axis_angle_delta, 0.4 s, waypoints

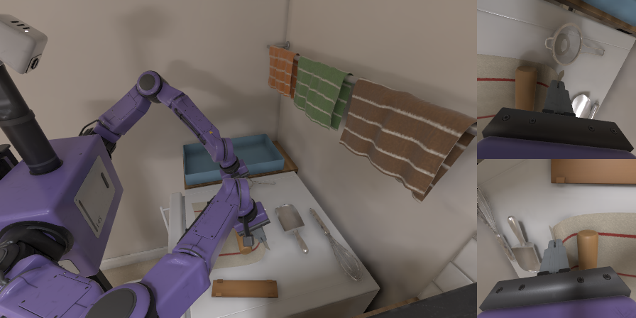R 575 -137 65, 36 0 -93, -93 0 -36, 2. L 576 80 65, 37 1 -93, 93 1 37, 2. Base. Camera 430 -536 644, 16 81 -57, 98 -22 -2

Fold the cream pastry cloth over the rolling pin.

right position: -4.0 0.0 0.9; rotation: 0.00 -1.00 0.00 18.9; gripper: 0.5
left position: -4.1 0.0 0.9; rotation: 0.01 -1.00 0.00 18.8; gripper: 0.5
base: 0.0 0.0 0.0
